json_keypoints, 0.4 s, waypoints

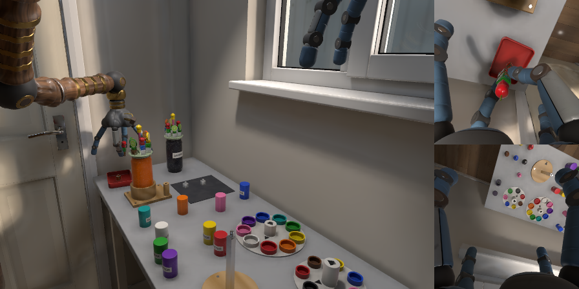R 584 64 527, 0 0 -100, 0 100 0, 195, tips 0 -110 179, 109 0 179, 0 109 179, -109 0 179. L 70 858 141, 1 -2 -100, -12 -99 1, 13, tips 0 17 179, 116 0 177, 0 -16 178, -115 0 177. Base. Camera 294 -323 528, 14 94 -30, 99 -14 1
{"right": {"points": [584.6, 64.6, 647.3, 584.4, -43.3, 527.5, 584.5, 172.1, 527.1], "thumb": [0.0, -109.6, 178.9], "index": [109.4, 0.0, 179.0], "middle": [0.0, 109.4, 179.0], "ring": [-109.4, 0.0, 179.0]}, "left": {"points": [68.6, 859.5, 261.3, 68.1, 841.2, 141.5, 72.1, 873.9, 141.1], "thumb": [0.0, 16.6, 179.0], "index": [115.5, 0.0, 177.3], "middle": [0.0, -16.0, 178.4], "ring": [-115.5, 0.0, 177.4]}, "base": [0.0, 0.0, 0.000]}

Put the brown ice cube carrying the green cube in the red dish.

{"right": {"points": [584.9, 64.6, 647.1, 584.6, -43.3, 527.3, 584.7, 172.1, 526.9]}, "left": {"points": [71.6, 857.0, 198.1, 71.1, 846.6, 78.1, 71.1, 866.6, 78.1], "thumb": [0.0, 7.7, 174.2], "index": [115.1, 0.0, 177.3], "middle": [0.1, -3.9, 172.1], "ring": [-115.4, 0.0, 177.3]}, "base": [0.1, 0.1, 0.000]}
